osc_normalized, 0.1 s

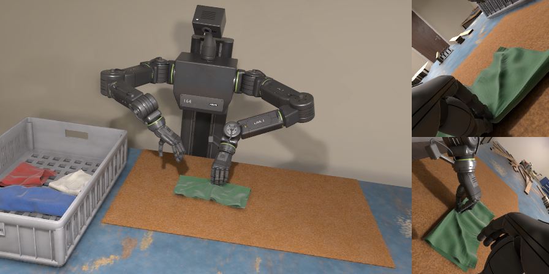R 576 -47 123, 0 0 -100, 9 100 0, 55, tips 13 6 105, 17 73 105, 3 73 105, -10 73 102, -23 75 92. L 527 118 15, 15 -3 -99, -97 20 -16, 0, tips 12 -32 105, 20 -41 105, 2 -39 106, -11 -39 102, -23 -40 92. Base. Camera 1873 167 807, -91 -7 -41, -12 99 10

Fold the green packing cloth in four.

[0.000, 0.000, 0.000, 0.000, 0.000, 0.000, -0.36, 0.000, 0.000, 0.000, 0.000, 0.000, 0.000, 0.000, 0.000, 0.000, 0.000, 0.000, 0.000, 0.000, 0.000, 0.000, -0.006, 0.000, 0.017, 0.000, -0.015, -0.015, 1.00, 0.000, 0.000, 0.000, 0.000, 0.000, 0.000, 0.000, 0.000, 0.000, 0.000, 0.000, 0.000, 0.000, 0.000, 0.000, 0.000, 0.000, 0.000]
